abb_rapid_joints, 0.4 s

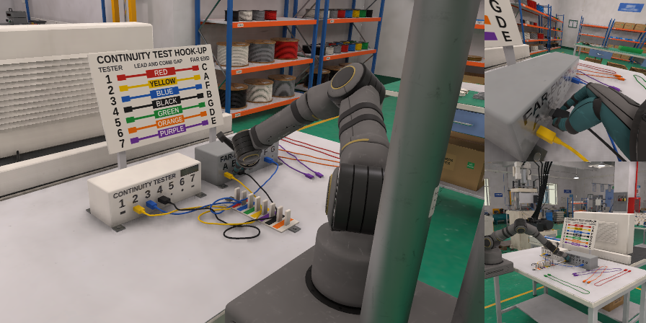R joints 61 58 49 97 56 -49 -19, 578 -275 39, 60 -2 -80, 1 -100 3, 8, tips 13 26 105, 13 53 106, 6 38 53. Torso joints 512. Base. Camera -200 564 525, 63 -68 -37, -73 -68 3
MoveAbsJ [60.7,58.1,49.2,97.1,56.2,-49.1,-19.1], vmax, fine, tool0;
g_MoveTo 7.6;
Set_thumb [13.3,25.5,104.6];
Set_index [12.6,53.5,106.1];
Set_middle [5.7,37.9,52.6];
Set_torso [512.0];
Set_base [0.0,0.0,0.0];

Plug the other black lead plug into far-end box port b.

MoveAbsJ [60.4,58.3,49.2,96.6,56.4,-49.1,-19.3], vmax, fine, tool0;
g_MoveTo 0.0;
Set_thumb [13.8,34.4,102.4];
Set_index [13.7,44.2,103.7];
Set_middle [5.7,37.9,52.5];
Set_base [0.1,0.0,0.0];
